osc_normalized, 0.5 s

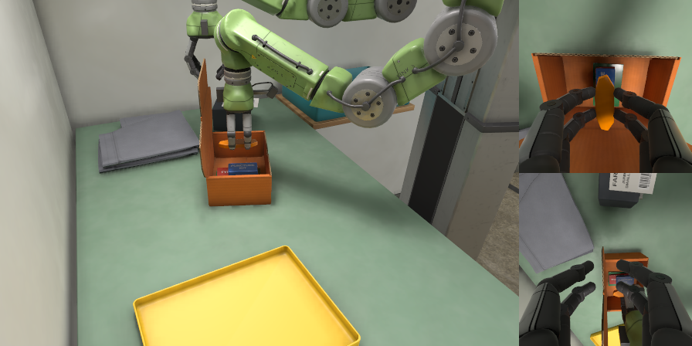R 511 -144 237, 0 0 -100, -100 1 0, 31, tips 18 -24 146, 18 24 147, -18 24 147, -18 -24 147. L 438 -3 112, 0 0 -100, -1 100 0, 24, tips 18 18 146, 18 -22 146, -18 -20 146, -18 20 146. Base. Camera 427 812 540, -4 -84 -54, -100 5 0

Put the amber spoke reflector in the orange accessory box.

[0.000, 0.000, 0.000, 0.000, 0.000, 0.000, 0.49, 0.000, 0.000, 0.000, 0.000, 0.000, 0.000, 0.000, 0.000, 0.000, 0.000, 0.000, 0.000, 0.009, 0.000, -0.327, 0.000, 0.000, 0.000, 0.86, 0.000, 0.006, 0.002, 0.000, -0.011, 0.002, 0.000, -0.007, -0.002, 0.000, 0.009, 0.003, 0.000, 0.000, 0.000]
